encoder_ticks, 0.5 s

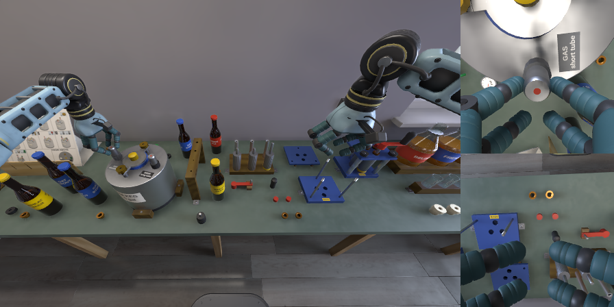R joints 117 61 -98 107 -72 101 139, 436 -260 1072, 0 0 -100, 2 100 0, 16, tips 18 -16 109, 19 17 109, -19 16 109, -19 -16 109. L joints 93 52 -89 56 -91 94 162, 568 443 966, 0 0 -100, -93 36 0, 20, tips 19 18 132, 19 -18 131, -19 -13 131, -19 14 131. Torso joints 667. Base. Head 0 45. Camera 135 0 1369, 70 0 -71, 0 -100 0
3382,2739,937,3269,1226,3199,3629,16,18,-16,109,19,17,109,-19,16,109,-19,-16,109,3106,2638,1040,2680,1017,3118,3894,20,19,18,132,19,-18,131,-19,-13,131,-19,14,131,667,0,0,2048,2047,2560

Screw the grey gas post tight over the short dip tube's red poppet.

3382,2739,937,3269,1226,3199,3629,17,18,-16,109,19,17,109,-19,16,109,-19,-16,108,3106,2635,1040,2676,1017,3118,3862,3,19,6,127,19,0,124,-19,0,125,-19,0,125,667,0,0,2048,2047,2560
